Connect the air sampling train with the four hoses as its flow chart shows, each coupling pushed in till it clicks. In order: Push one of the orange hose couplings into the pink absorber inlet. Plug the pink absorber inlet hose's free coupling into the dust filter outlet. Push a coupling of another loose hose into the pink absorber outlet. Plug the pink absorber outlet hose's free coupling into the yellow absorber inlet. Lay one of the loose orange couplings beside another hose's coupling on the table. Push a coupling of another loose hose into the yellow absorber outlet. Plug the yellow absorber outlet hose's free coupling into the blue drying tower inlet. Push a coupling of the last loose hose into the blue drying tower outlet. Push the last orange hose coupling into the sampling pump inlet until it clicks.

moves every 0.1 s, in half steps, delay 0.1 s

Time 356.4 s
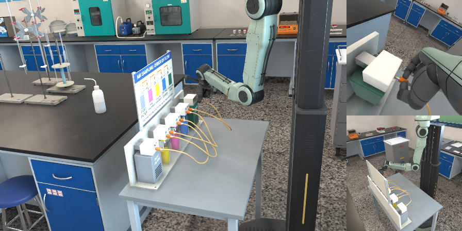C523 R525684720480598504533503594001t522541629i525568631m508554576r486552568e579639617

R493498503t505523486
hold
R496500502
hold
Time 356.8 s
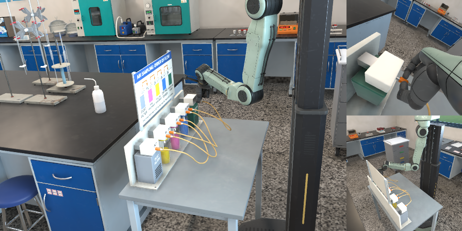C523 R524684720480598504533503594001t522541629i525568631m508554576r486552567e578638618

hold
hold
R493500503500498500500
R488500504499496502500
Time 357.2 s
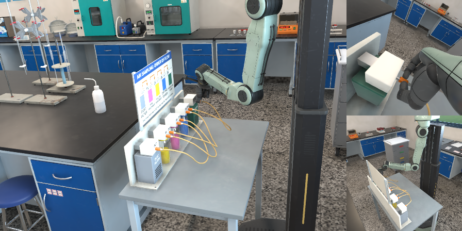C523 R524684720480598504533503594001t522541629i525568631m508554576r486552567e578638618

R482498504493498503500
R479500505487498505500
R477498505481498509500
R475498507479498509500
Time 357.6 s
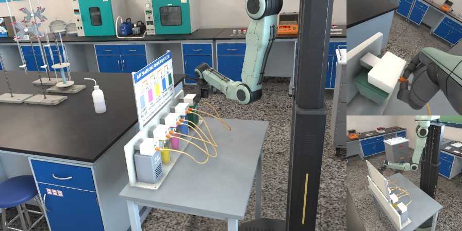C523 R523684721478597498532509594000t522541628i525568631m508554576r486552567e577638621

R477498508479498509500t503522487i504478485
R484500506480500508500
R490498503
R500498500496498502500
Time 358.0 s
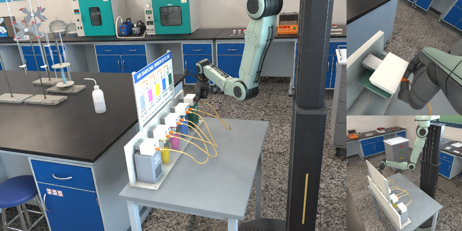C523 R521684721471594483531526591000t520542628i525568631m508554576r486552567e574636628

R504500501
R506500499
hold
R506498499
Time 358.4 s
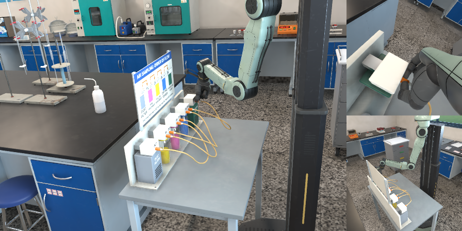C523 R521684721470594482530528591000t521542628i525568631m508554576r486552567e575636628

hold
hold
R503500500t503517491i503483489
R502500501t501506497i501494497
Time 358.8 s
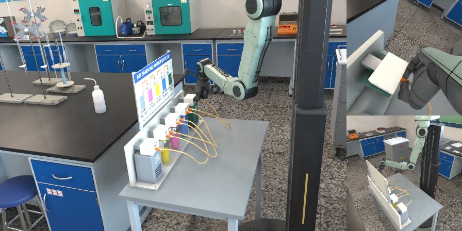C523 R521684721470594481530528591000t521542628i525568631m508554576r486552567e575636628

Rt500499500i501500500
R500500500i500501500
Rt500499500
Ri499502500
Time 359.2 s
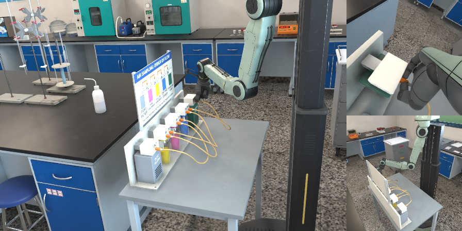C523 R522684721470594481530528591002t521540629i525568631m508554576r486552567e575636628

Rt500497500i500504500
Rt501493501i500508500m500499504r500498503
Rt501491501i499509500m500498508r500497507
Rt501496499i499506499m500498509r500497508
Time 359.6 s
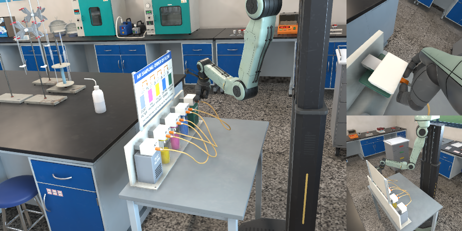C523 R522684721471594481530528591010t522535629i525575631m508553578r486551569e575636628

Rt501500499i499502499m500500508r500499507
R504488501m500501505r500500505
R514468505t500501500m500501503r500500503
R527452504t500496500i499504500
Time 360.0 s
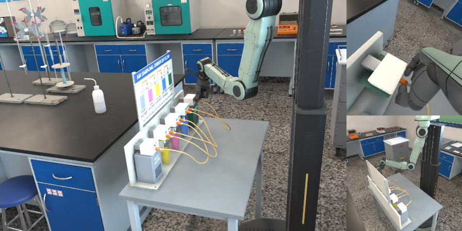C523 R522682721471594481530528591014t523533629i524579630m508552588r486549578e575636628

R540442502501500498500t500493500i499508500m500500501
R555440495500500497500t499490502i498510501
R571440487500500497500i499508502
R576446480r500500501
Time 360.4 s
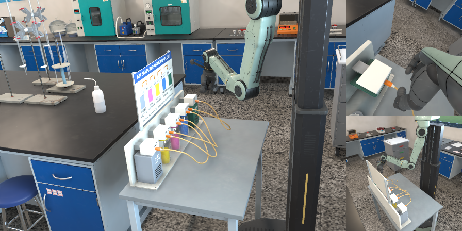C523 R533669721471594482531527591027t522524630i522588631m508552589r486549579e577636628

R571456477
R561468477497500500500t500499500
R547476482
R531484488497498500500
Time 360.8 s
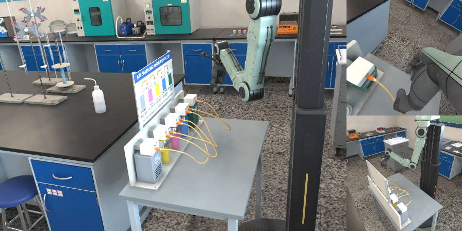C523 R547660716471594482531527591031t522522630i522591632m508552589r486549580e581637624

hold
hold
hold
hold
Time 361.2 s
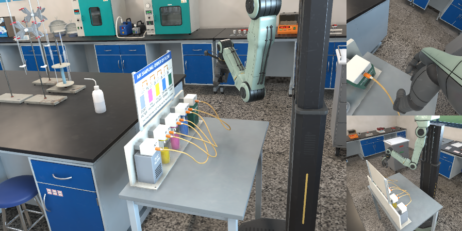C523 R550659715471594481530528591031t522522630i522591632m508552589r486549580e583638624

hold
hold
hold
hold
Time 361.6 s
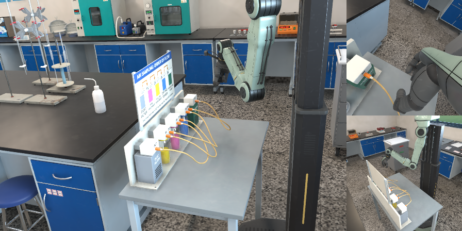C523 R550659715471594481530528591031t522522630i522591632m508552589r486549580e582638624

hold
hold
hold
hold
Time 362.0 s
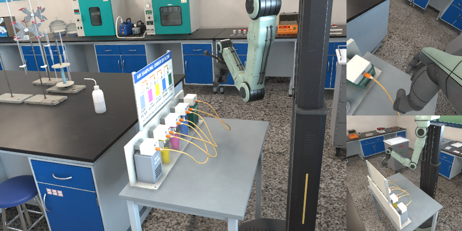C523 R550659715471594481530528591031t522522630i522591632m508552589r486549580e582638624

done
